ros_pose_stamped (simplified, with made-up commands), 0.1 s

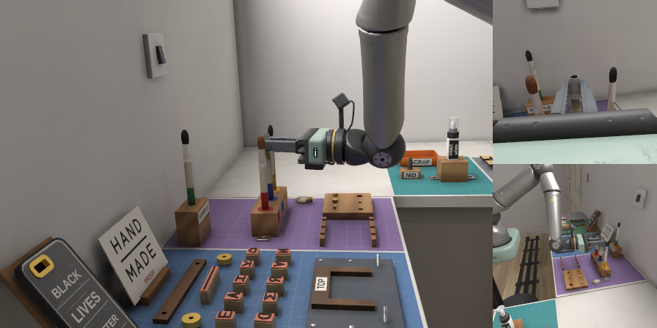R 596 -245 163, 99 -13 3, -13 -99 0, 16. Base. Camera 442 718 374, 20 -95 -25, -98 -19 -7
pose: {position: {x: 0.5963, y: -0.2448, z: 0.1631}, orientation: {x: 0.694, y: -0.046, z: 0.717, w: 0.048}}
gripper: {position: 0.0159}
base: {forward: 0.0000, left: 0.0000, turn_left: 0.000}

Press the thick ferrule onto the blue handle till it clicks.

pose: {position: {x: 0.5962, y: -0.2434, z: 0.1601}, orientation: {x: 0.694, y: -0.046, z: 0.717, w: 0.048}}
gripper: {position: 0.0004}
base: {forward: 0.0000, left: -0.0001, turn_left: 0.000}
